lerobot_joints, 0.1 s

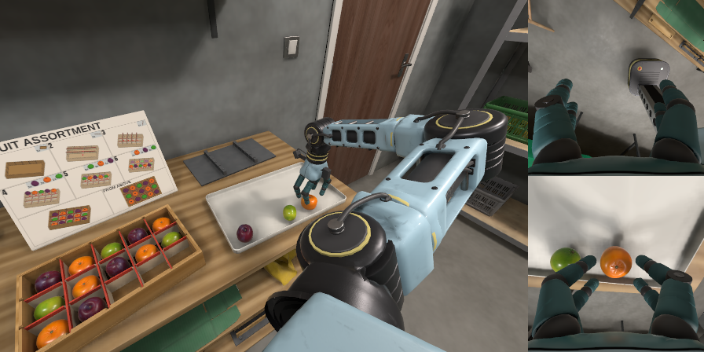R joints 66 122 -88 99 -79 70 -90, 207 -630 62, 0 0 -100, -43 -90 0, 51, tips 19 -33 131, 19 34 131, -19 34 131, -19 -34 131. L joints 28 119 -6 119 -55 98 -68, 320 384 297, 0 0 -100, 0 -100 0, 112, tips 19 66 131, 19 -66 131, -19 -66 131, -19 66 131. Torso joints 644. Base. Head -62 38. Camera 91 -77 557, 37 -70 -61, -89 -46 0
{"right_j1.pos": 65.5, "right_j2.pos": 122.1, "right_j3.pos": -87.8, "right_j4.pos": 98.5, "right_j5.pos": -79.4, "right_j6.pos": 70.1, "right_j7.pos": -90.0, "right_grip.pos": 46, "right_thumb_x.pos": 18.9, "right_thumb_y.pos": -33.5, "right_thumb_z.pos": 130.9, "right_index_x.pos": 18.6, "right_index_y.pos": 33.8, "right_index_z.pos": 131.2, "right_middle_x.pos": -18.6, "right_middle_y.pos": 34.0, "right_middle_z.pos": 131.0, "right_ring_x.pos": -18.6, "right_ring_y.pos": -33.7, "right_ring_z.pos": 130.9, "left_j1.pos": 27.7, "left_j2.pos": 119.2, "left_j3.pos": -5.7, "left_j4.pos": 118.6, "left_j5.pos": -55.2, "left_j6.pos": 97.6, "left_j7.pos": -67.7, "left_grip.pos": 100, "left_thumb_x.pos": 18.6, "left_thumb_y.pos": 66.1, "left_thumb_z.pos": 131.0, "left_index_x.pos": 18.6, "left_index_y.pos": -66.1, "left_index_z.pos": 131.1, "left_middle_x.pos": -18.6, "left_middle_y.pos": -66.1, "left_middle_z.pos": 131.1, "left_ring_x.pos": -18.6, "left_ring_y.pos": 66.1, "left_ring_z.pos": 131.0, "t1.pos": 643.7, "forward.pos": 0.0, "left.pos": 0.0, "turn_left.pos": 0.0, "pan.pos": -62.4, "tilt.pos": 37.8}

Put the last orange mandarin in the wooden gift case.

{"right_j1.pos": 65.0, "right_j2.pos": 120.5, "right_j3.pos": -91.7, "right_j4.pos": 97.8, "right_j5.pos": -79.9, "right_j6.pos": 65.5, "right_j7.pos": -89.9, "right_grip.pos": 46, "right_thumb_x.pos": 18.9, "right_thumb_y.pos": -33.7, "right_thumb_z.pos": 131.0, "right_index_x.pos": 18.6, "right_index_y.pos": 34.2, "right_index_z.pos": 131.2, "right_middle_x.pos": -18.6, "right_middle_y.pos": 34.3, "right_middle_z.pos": 131.0, "right_ring_x.pos": -18.6, "right_ring_y.pos": -34.0, "right_ring_z.pos": 130.9, "left_j1.pos": 27.7, "left_j2.pos": 119.2, "left_j3.pos": -5.7, "left_j4.pos": 118.6, "left_j5.pos": -55.2, "left_j6.pos": 97.6, "left_j7.pos": -67.7, "left_grip.pos": 100, "left_thumb_x.pos": 18.6, "left_thumb_y.pos": 66.1, "left_thumb_z.pos": 131.0, "left_index_x.pos": 18.6, "left_index_y.pos": -66.1, "left_index_z.pos": 131.1, "left_middle_x.pos": -18.6, "left_middle_y.pos": -66.1, "left_middle_z.pos": 131.1, "left_ring_x.pos": -18.6, "left_ring_y.pos": 66.1, "left_ring_z.pos": 131.0, "t1.pos": 643.7, "forward.pos": 0.0, "left.pos": 0.0, "turn_left.pos": 0.0, "pan.pos": -62.2, "tilt.pos": 37.8}
